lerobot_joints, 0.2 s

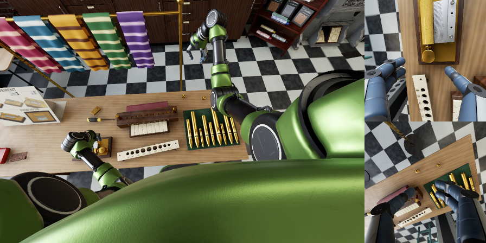R joints 11 37 78 37 -97 122, 691 -278 388, -1 0 -100, -55 -84 1, 39, tips 0 -29 145, 12 27 147, -12 27 147. L joints 36 -3 96 21 -71 119, 407 450 145, -15 18 -97, 93 -31 -20, 78, tips 0 48 146, 12 -47 147, -12 -47 147. Torso joints 816. Base. Head -16 68. Camera 89 -15 1016, 36 -10 -93, -28 -96 0
{"right_j1.pos": 11.4, "right_j2.pos": 37.2, "right_j3.pos": 78.1, "right_j4.pos": 36.7, "right_j5.pos": -96.8, "right_j6.pos": 122.3, "right_grip.pos": 31, "right_thumb_x.pos": 0.0, "right_thumb_y.pos": -29.0, "right_thumb_z.pos": 145.2, "right_index_x.pos": 11.5, "right_index_y.pos": 27.4, "right_index_z.pos": 146.7, "right_middle_x.pos": -11.5, "right_middle_y.pos": 27.4, "right_middle_z.pos": 146.7, "left_j1.pos": 35.7, "left_j2.pos": -3.4, "left_j3.pos": 95.6, "left_j4.pos": 20.5, "left_j5.pos": -70.9, "left_j6.pos": 119.4, "left_grip.pos": 62, "left_thumb_x.pos": 0.0, "left_thumb_y.pos": 48.0, "left_thumb_z.pos": 145.9, "left_index_x.pos": 11.5, "left_index_y.pos": -46.8, "left_index_z.pos": 146.9, "left_middle_x.pos": -11.5, "left_middle_y.pos": -46.8, "left_middle_z.pos": 146.9, "t1.pos": 815.9, "forward.pos": 0.0, "left.pos": 0.0, "turn_left.pos": 0.0, "pan.pos": -16.0, "tilt.pos": 68.2}

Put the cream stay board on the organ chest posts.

{"right_j1.pos": 11.4, "right_j2.pos": 37.2, "right_j3.pos": 78.0, "right_j4.pos": 36.6, "right_j5.pos": -96.8, "right_j6.pos": 122.3, "right_grip.pos": 32, "right_thumb_x.pos": 0.0, "right_thumb_y.pos": -29.3, "right_thumb_z.pos": 145.3, "right_index_x.pos": 11.5, "right_index_y.pos": 28.1, "right_index_z.pos": 146.8, "right_middle_x.pos": -11.5, "right_middle_y.pos": 28.1, "right_middle_z.pos": 146.8, "left_j1.pos": 38.2, "left_j2.pos": -6.3, "left_j3.pos": 98.3, "left_j4.pos": 21.8, "left_j5.pos": -66.5, "left_j6.pos": 127.6, "left_grip.pos": 62, "left_thumb_x.pos": 0.0, "left_thumb_y.pos": 48.3, "left_thumb_z.pos": 145.9, "left_index_x.pos": 11.5, "left_index_y.pos": -47.1, "left_index_z.pos": 146.9, "left_middle_x.pos": -11.5, "left_middle_y.pos": -47.1, "left_middle_z.pos": 146.9, "t1.pos": 815.9, "forward.pos": 0.0, "left.pos": 0.0, "turn_left.pos": 0.0, "pan.pos": -16.0, "tilt.pos": 68.2}
